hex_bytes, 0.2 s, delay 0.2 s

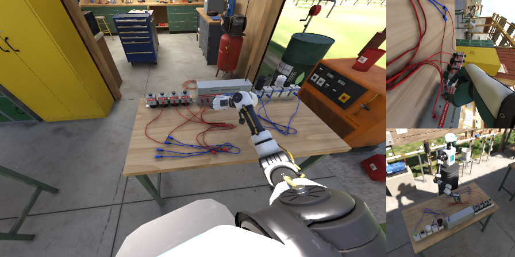R 139 522 637, -9 66 75, -99 0 -12, 10, tips 15 29 124, 15 64 125, 7 44 74, -10 41 66, -21 39 59. Base. Head -22 48. Camera 635, 0 75 66, 100 0 0

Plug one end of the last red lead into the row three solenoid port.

8027F97FE800800800E5880080080080080080080080080080080080080080080081A9DB7FF800800
